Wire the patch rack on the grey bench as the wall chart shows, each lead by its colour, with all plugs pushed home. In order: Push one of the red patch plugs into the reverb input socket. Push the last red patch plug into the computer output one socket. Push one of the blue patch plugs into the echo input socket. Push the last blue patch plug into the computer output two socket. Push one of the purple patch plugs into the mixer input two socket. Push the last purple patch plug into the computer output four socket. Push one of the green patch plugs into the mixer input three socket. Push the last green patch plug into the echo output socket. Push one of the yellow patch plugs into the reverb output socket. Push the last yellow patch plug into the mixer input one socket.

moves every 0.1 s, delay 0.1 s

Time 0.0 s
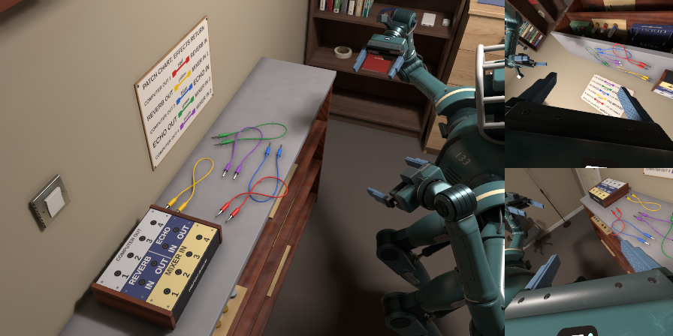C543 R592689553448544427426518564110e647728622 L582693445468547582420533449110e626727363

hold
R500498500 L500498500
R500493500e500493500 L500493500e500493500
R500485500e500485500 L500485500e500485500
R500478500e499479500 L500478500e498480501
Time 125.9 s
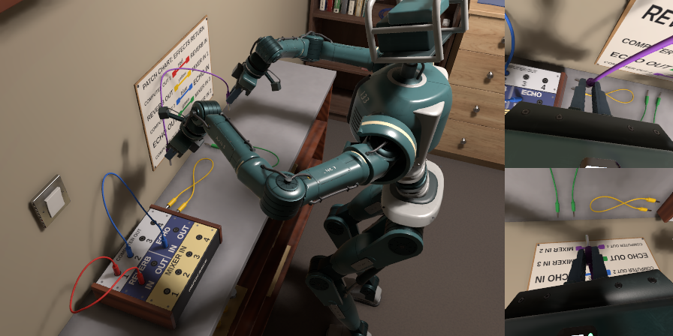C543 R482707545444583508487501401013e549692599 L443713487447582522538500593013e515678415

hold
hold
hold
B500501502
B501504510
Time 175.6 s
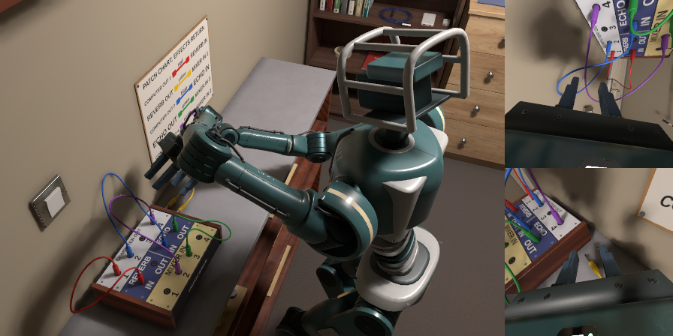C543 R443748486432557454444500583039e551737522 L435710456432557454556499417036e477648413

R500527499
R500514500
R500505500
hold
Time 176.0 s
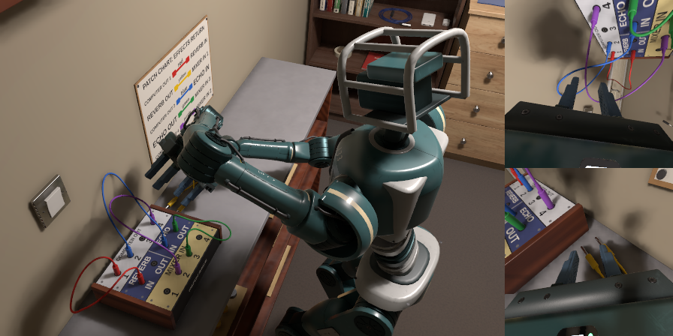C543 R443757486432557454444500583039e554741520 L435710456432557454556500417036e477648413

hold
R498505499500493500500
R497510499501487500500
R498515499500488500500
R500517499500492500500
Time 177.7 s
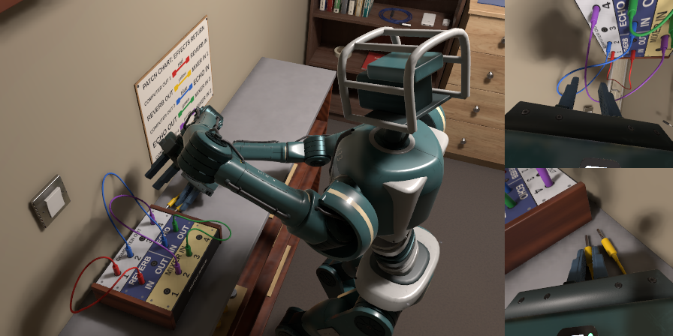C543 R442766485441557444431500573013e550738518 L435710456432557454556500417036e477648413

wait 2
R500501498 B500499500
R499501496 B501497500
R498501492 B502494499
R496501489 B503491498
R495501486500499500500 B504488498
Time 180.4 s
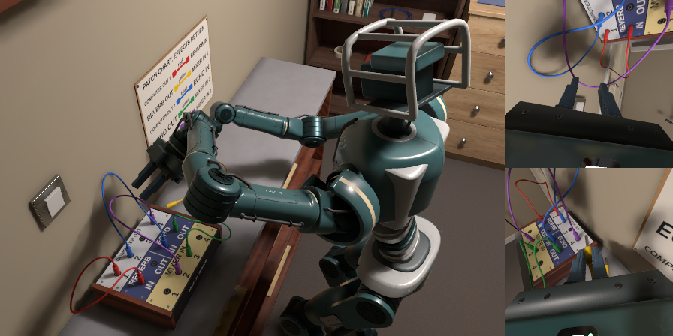C543 R443723485436551442433500574013e547726528 L431700436432558456554500416036e481651391

R502433499494501507500 L493494465e505527466
R502433500493501507500 L494496472e504524475
R501433500493501508500 L495497479e503521481
R501433500493502508500 L497499488499499500500
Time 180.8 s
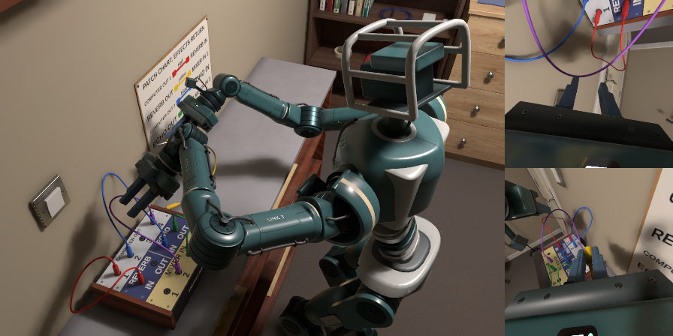C543 R444694485431538439434500575013e543718530 L427698422432558456554500416036e483663375

R502433500494502507500 L499499496
R503434500495502506500e492465502 L500499500
R502434499496501505500e496458507
R501435500497501504500e495451503
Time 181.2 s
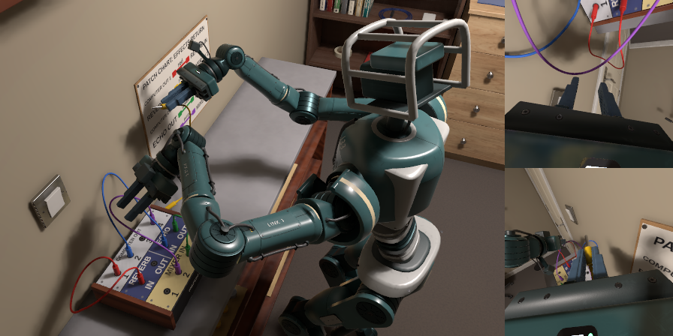C543 R445665484426526438436500577013e540705530 L427698420432557455555500417036e483666373

R501436500498502502500
R502438498e500445492
R502440498e506440492
R502447498500501501500e509446489
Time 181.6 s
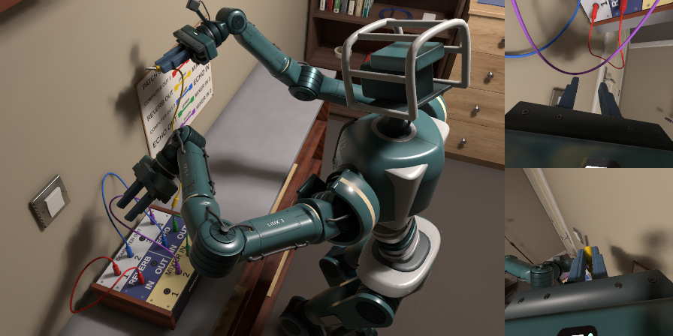C543 R446638484425523439437501578013e538682529 L427698420432557455555500417036e483666373

R502459497
R503473492
R504485488500501500500
R503494492
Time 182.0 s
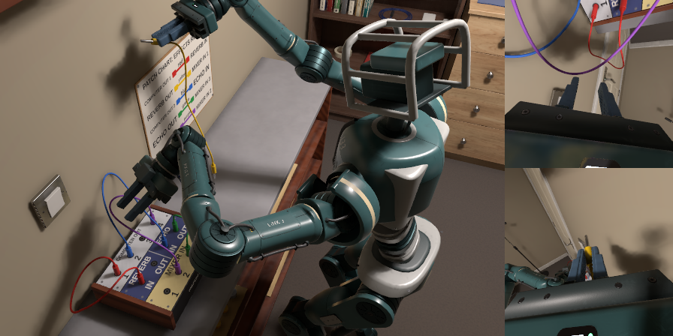C543 R447622481424523439438500578013e542663524 L427698420432557455555500417036e483666373

hold
L500500500
R499501500
hold
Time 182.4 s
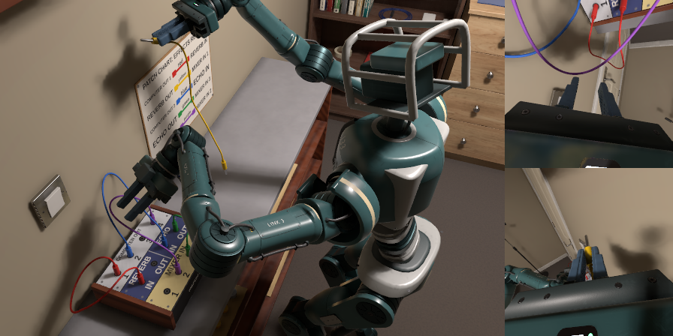C543 R448621480423523440438500579013e542662523 L427698420432557455555500417036e483666373

hold
hold
hold
hold
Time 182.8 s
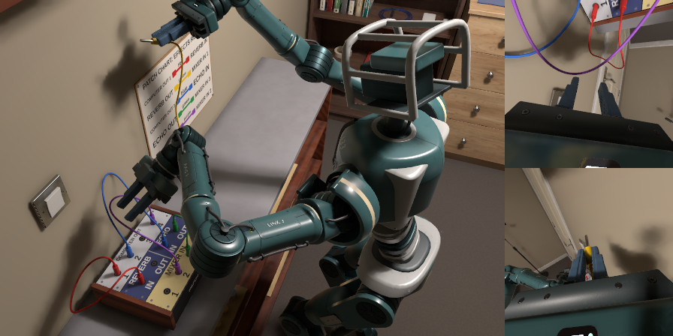C543 R448621479423523440438500579013e542662522 L427698420432557455555500417036e483666373

hold
hold
hold
hold
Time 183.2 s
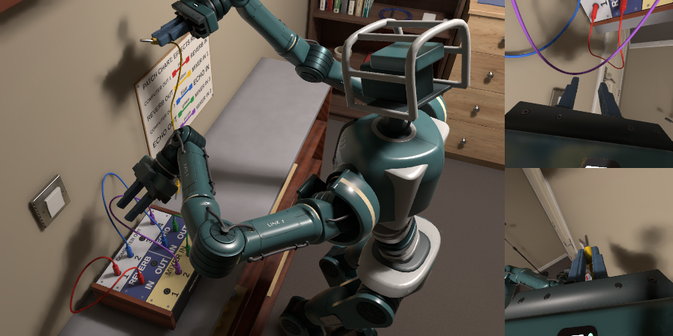C543 R448621479424523440438500579013e542662522 L427698420432557455555500417036e483666373

hold
hold
hold
R501502501 L501501502
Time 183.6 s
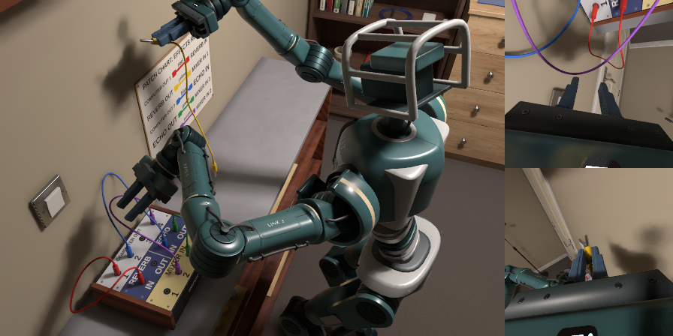C543 R448621479424523440438500579013e542662522 L427698420432557455555500417036e483666373

R505516504 L508507514
R510532508 L515514527
R517546515 L521520539
R524553518500499500500e498572524 L524522542500499500500
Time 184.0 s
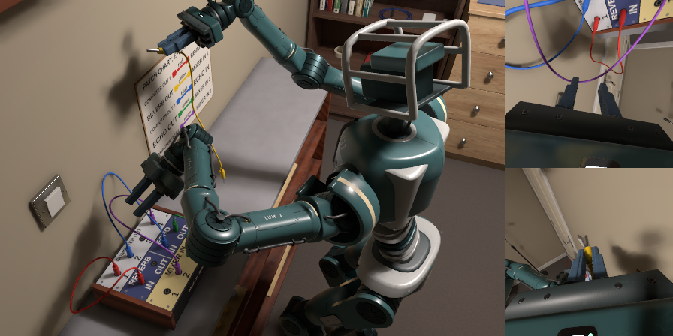C543 R451630482423523440439500579013e540672528 L431702428432557454555500417036e481664377

R531555522e501578510 L517515528e490493525
R534553526e507573506 L506506510e497495511
R535553529501500498500e516563512
R534554531502500497500
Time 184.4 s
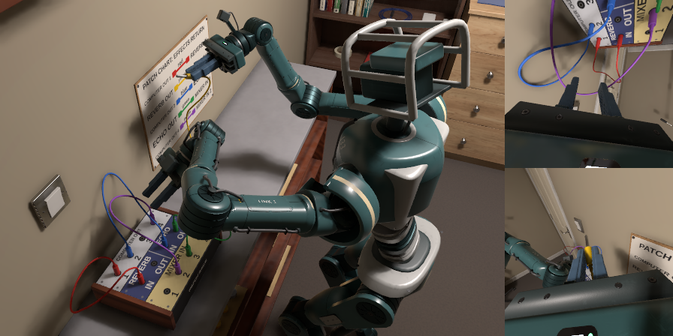C543 R464653492423522440438500579013e541703536 L437707437432557454556499417036e477660389

R530555532503499496500
R526557531504499495500
R521560531505499494500
R516562532506500493500
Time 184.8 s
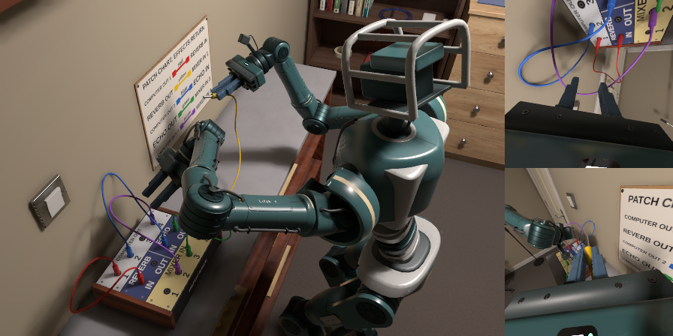C543 R476677505424529441439500579013e553725543 L437707437432557454556500417036e477660389

R511564532506500492500
R507564530506499492500
R499565529506500492500
R491565527506500492500
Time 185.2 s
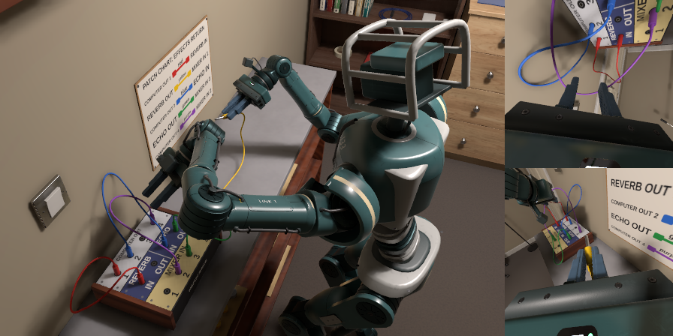C543 R480705519429542444438500579013e566738548 L437707437432557454556500417036e477660389

R481564523506500493500
R473561520506500494500
R467557516505501495500
R463552513503501496500
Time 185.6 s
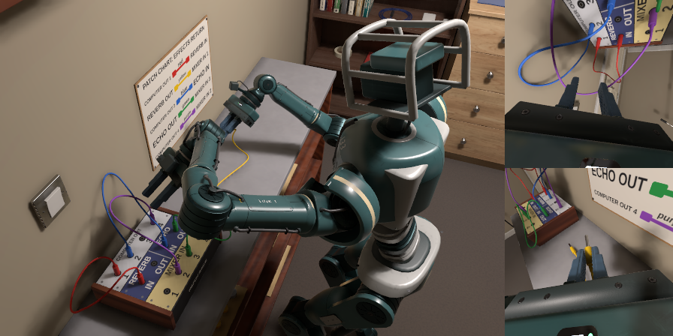C543 R471732529434554448438500578013e571743548 L437707437432557454556500417036e477660389

R465544510502501498500
R470536509502501499500
R477528507
R482521505
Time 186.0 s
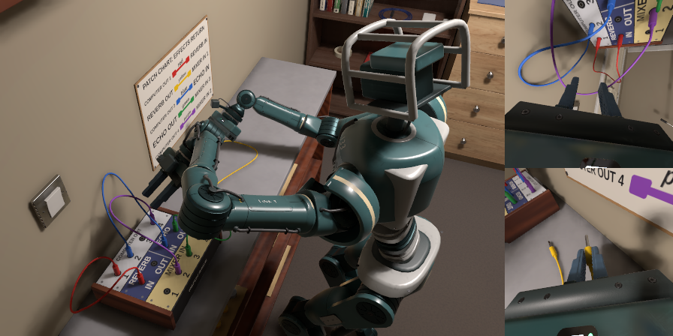C543 R458750533436557449438500579013e564740544 L437707437432557454556500417036e477660389

R489510503
hold
R500499500
hold
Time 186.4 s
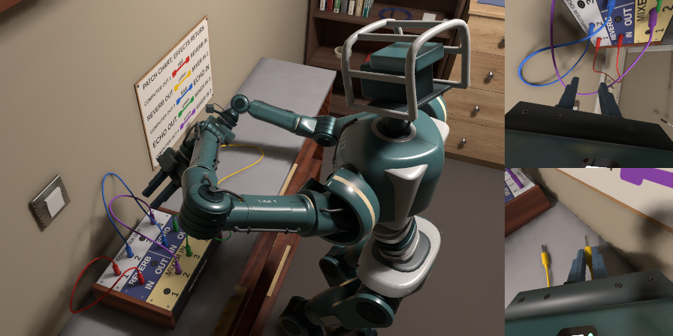C543 R454754534435557450439500579013e561737542 L437707437432557454556500417036e477660389

R500500501 L501501502
R503499510 L505506513
R507499520 L510513527
R509500523 L515519539
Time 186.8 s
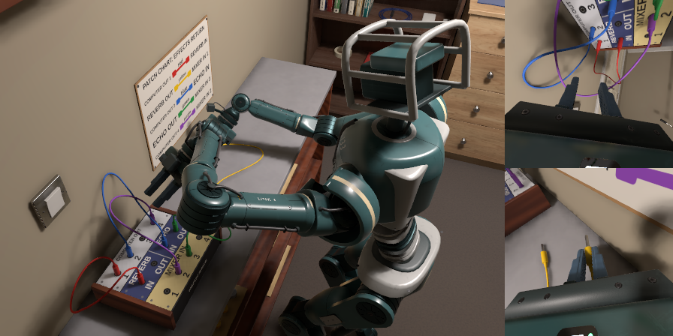C543 R455754537435557450439500579013e561737543 L438708441432557454556500417036e477659392

R507500519 L517522545e491497552
R504500511 L519524547501501500500
L520524548
L520525549e504501560
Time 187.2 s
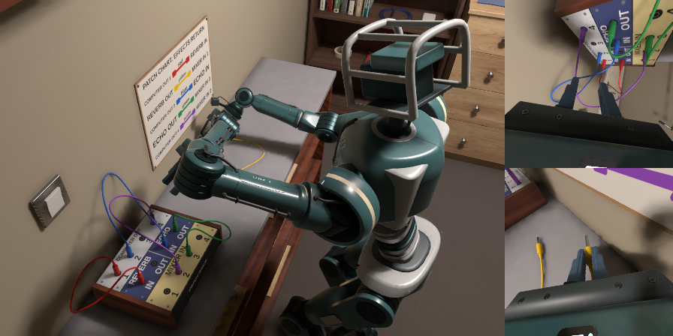C543 R458754543435557450439500579013e563736546 L446718460432557454556500417036e473659413

L519524550e509501560
L520524550e509511556
L520525549e510520553
L519527547e513522549
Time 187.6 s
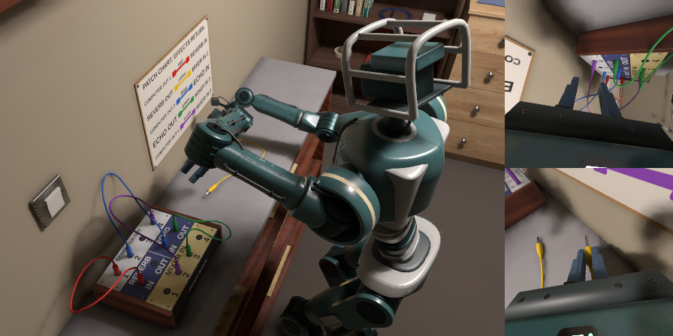C543 R458754543435557450439500579013e563736546 L455728481432557454556500417036e475662439

L519528546
L517531543501501500500
L515535538
L509537525
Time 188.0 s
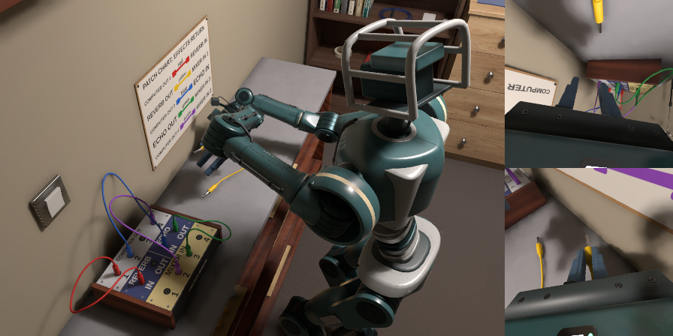C543 R458754543435557450439500579013e563736546 L463741500432557454556500417036e482673459

L504536512
L500531504
L500524501
L499514500
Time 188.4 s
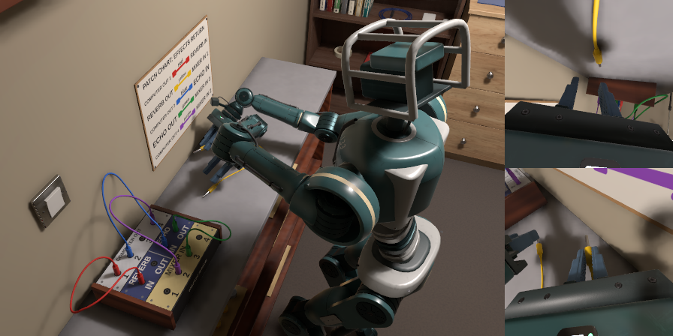C543 R458754543435557450439500579013e563736546 L465756505432557454556500417036e487685468

hold
hold
hold
hold
L502507498e501502501
